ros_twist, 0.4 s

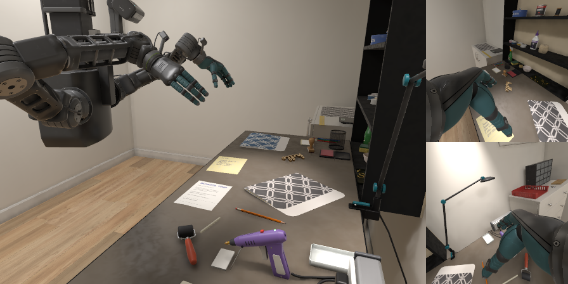R 469 -319 408, 70 20 -68, 30 -95 3, 96, tips 15 -12 123, 21 106 124, 4 106 125, -13 107 122. L 558 129 387, 42 -32 -85, -61 -80 0, 96, tips 15 12 123, 21 -106 124, 4 -106 125, -13 -107 122. Base. Camera 514 -1165 514, 0 96 -29, 100 0 0

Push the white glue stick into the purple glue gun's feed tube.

right_twist: {linear: {x: 0.000, y: 0.000, z: 0.000}, angular: {x: 0.00, y: 0.00, z: 0.00}}
right_gripper: {position: 0.096}
right_thumb: {thumb_x: 0.000, thumb_y: 0.000, thumb_z: 0.000}
right_index: {index_x: 0.000, index_y: 0.000, index_z: 0.000}
right_middle: {middle_x: 0.000, middle_y: 0.000, middle_z: 0.000}
right_ring: {ring_x: 0.000, ring_y: 0.000, ring_z: 0.000}
left_twist: {linear: {x: 0.000, y: 0.000, z: 0.000}, angular: {x: 0.00, y: 0.00, z: 0.00}}
left_gripper: {position: 0.096}
left_thumb: {thumb_x: 0.000, thumb_y: 0.000, thumb_z: 0.000}
left_index: {index_x: 0.000, index_y: 0.000, index_z: 0.000}
left_middle: {middle_x: 0.000, middle_y: 0.000, middle_z: 0.000}
left_ring: {ring_x: 0.000, ring_y: 0.000, ring_z: 0.000}
cmd_vel: {linear: {x: -0.076, y: -0.193}, angular: {z: 0.535}}
